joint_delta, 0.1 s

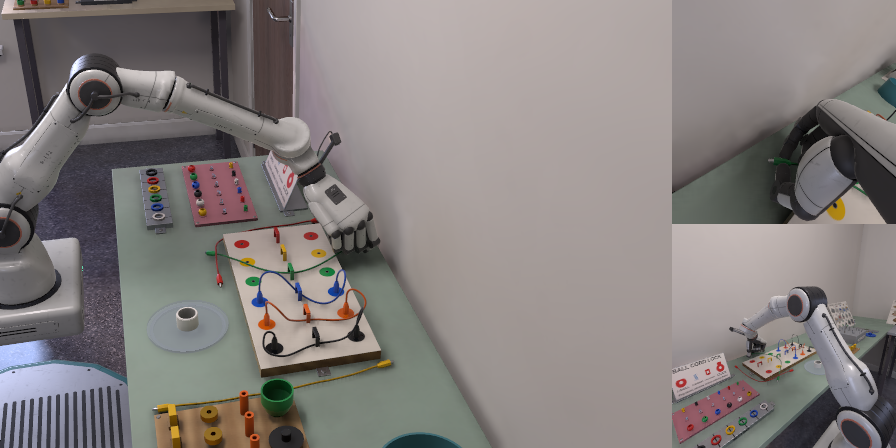R joints 4 31 86 -52 46 77, 793 -120 10, 21 11 -97, 47 -88 0, 0, tips 24 52 154, 28 79 156, 9 62 95, -14 58 85, -30 57 77. Torso joints 333. Base. Camera 301 -1518 1002, 26 81 -53, 96 -28 4

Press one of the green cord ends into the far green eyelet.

R509490486532513388500t502513494i501486493m500500496r499501496l500501497 B500500500
